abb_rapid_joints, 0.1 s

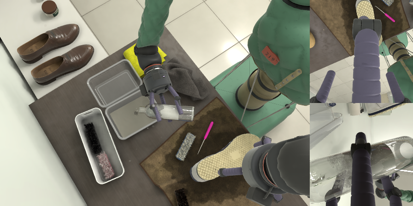R joints 24 57 33 66 77 77 -8, 577 -69 889, 29 96 2, -85 27 -45, 66. L joints -9 24 8 91 -23 62 20, 547 157 1107, 0 0 -100, 0 -100 0, 102. Torso joints 271. Camera 722 55 1706, -16 -22 -96, -82 57 0
T_ROB_R: MoveAbsJ [24.3,57.1,32.7,66.1,76.6,76.5,-8.5], vmax, fine, tool0;
T_ROB_R: g_MoveTo 66.1;
T_ROB_L: MoveAbsJ [-9.0,24.2,7.9,90.8,-22.5,62.2,20.5], vmax, fine, tool0;
T_ROB_L: g_MoveTo 102.0;
Set_torso [270.9];

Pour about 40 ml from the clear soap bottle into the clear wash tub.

T_ROB_R: MoveAbsJ [23.6,53.0,35.0,68.0,75.9,71.6,-18.8], vmax, fine, tool0;
T_ROB_R: g_MoveTo 52.4;
